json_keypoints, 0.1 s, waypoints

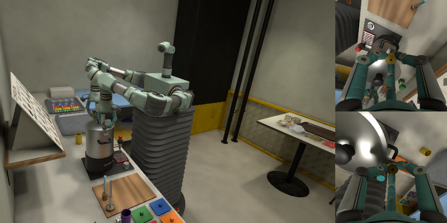R 464 -93 1068, 0 0 -100, -21 -98 0, 19, tips 0 -17 145, 21 9 147, -10 8 144. L 491 105 1082, 0 0 -100, 67 75 0, 20, tips 0 18 146, 16 -9 146, -16 -9 146. Base. Camera 909 1035 1573, -63 -69 -35, -77 63 12
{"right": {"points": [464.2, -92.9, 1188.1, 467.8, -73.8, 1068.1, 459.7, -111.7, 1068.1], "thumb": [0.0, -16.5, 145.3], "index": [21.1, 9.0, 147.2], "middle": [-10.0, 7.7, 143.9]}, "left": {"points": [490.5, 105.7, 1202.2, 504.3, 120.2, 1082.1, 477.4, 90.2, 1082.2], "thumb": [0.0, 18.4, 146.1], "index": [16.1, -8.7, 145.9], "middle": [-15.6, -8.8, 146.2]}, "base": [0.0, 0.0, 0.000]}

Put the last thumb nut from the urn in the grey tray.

{"right": {"points": [465.1, -92.7, 1200.7, 467.9, -81.1, 1080.7, 462.4, -104.9, 1080.7], "thumb": [1.0, -5.5, 140.2], "index": [0.1, -4.5, 134.7], "middle": [0.0, 6.7, 139.4]}, "left": {"points": [490.4, 107.6, 1213.9, 499.3, 116.5, 1093.9, 482.3, 97.7, 1093.9], "thumb": [1.0, 9.5, 142.0], "index": [3.6, -0.2, 138.9], "middle": [-5.6, -3.8, 141.2]}, "base": [-0.3, 0.0, 0.000]}
